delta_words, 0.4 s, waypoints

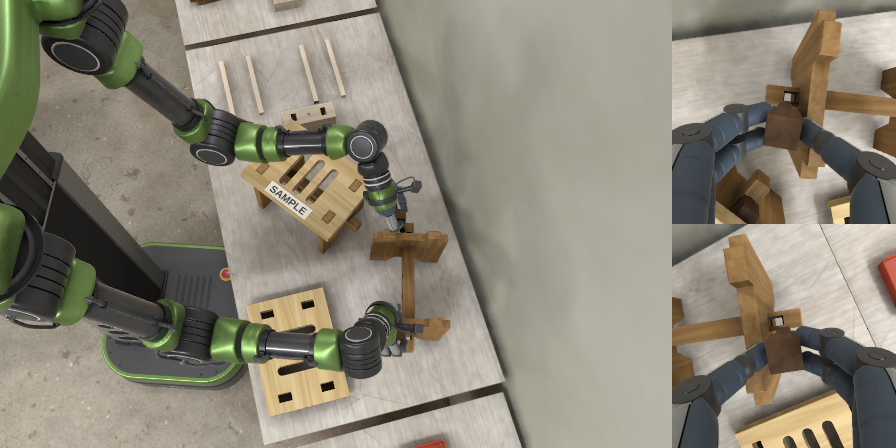R 150 1334 256, 38 92 1, -10 5 -99, 18, tips 0 -17 145, 12 17 146, -12 18 145. L 160 1333 530, 38 92 -7, -2 -7 -100, 18, tips 0 17 144, 12 -17 146, -12 -19 146. Base. Camera 1535, 1 93 36, 100 -1 0

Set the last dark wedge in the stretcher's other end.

R right 16 down 7 away 7 tipaway 1 ccw 1 close 15t500515494i500483493m500490496 L right 16 down 8 near 13 tipaway 2 ccw 3 close 15t500485494i500518492m500509497 B500500500
